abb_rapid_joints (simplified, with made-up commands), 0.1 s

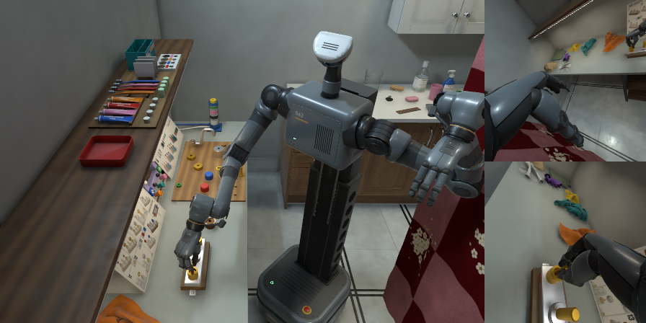R joints 31 18 -34 80 17 -60 30, 670 -89 108, 2 5 -100, 98 20 3, 1, tips 17 36 124, 24 57 125, 6 51 124, -14 43 57. L joints -24 67 89 135 107 -114 23, 266 441 545, 0 0 -100, -100 0 0, 96, tips 17 13 122, 29 -106 123, 6 -107 125, -18 -107 121. Torso joints 775. Base. Camera 1124 594 1158, -58 -56 -60, -69 72 0
T_ROB_R: MoveAbsJ [31.3,18.5,-34.0,80.2,16.9,-60.0,30.2], v10, fine, tool0;
T_ROB_R: g_MoveTo 1.5;
T_ROB_R: Set_thumb [16.6,35.9,123.6];
T_ROB_R: Set_index [24.4,56.9,125.3];
T_ROB_R: Set_middle [5.6,51.0,123.7];
T_ROB_R: Set_ring [-13.5,42.7,56.7];
T_ROB_L: MoveAbsJ [-24.4,67.5,88.7,135.3,107.0,-114.0,23.4], v10, fine, tool0;
T_ROB_L: g_MoveTo 96.0;
T_ROB_L: Set_thumb [16.9,12.7,121.9];
T_ROB_L: Set_index [29.1,-106.0,123.5];
T_ROB_L: Set_middle [5.6,-106.9,124.6];
T_ROB_L: Set_ring [-18.0,-107.0,121.0];
Set_torso [775.2];
Set_base [0.0,0.0,0.0];

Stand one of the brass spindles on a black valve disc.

T_ROB_R: MoveAbsJ [31.3,18.4,-34.0,80.1,16.9,-59.9,30.2], v10, fine, tool0;
T_ROB_R: g_MoveTo 5.5;
T_ROB_R: Set_thumb [16.7,34.0,123.6];
T_ROB_R: Set_index [24.4,58.9,125.3];
T_ROB_R: Set_middle [5.6,54.5,123.7];
T_ROB_R: Set_ring [-13.4,42.3,57.0];
